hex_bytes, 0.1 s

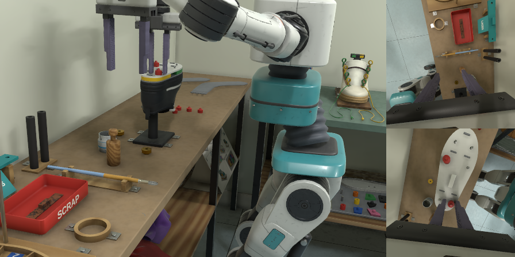R -94 250 1265, 0 100 0, 99 0 -10, 29. L -147 193 997, 0 100 0, -96 0 28, 70. Base. Camera 485, 1 32 95, 100 -4 0

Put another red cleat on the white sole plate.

80E80077A7FC8007E9C52800800800800800800747800800800
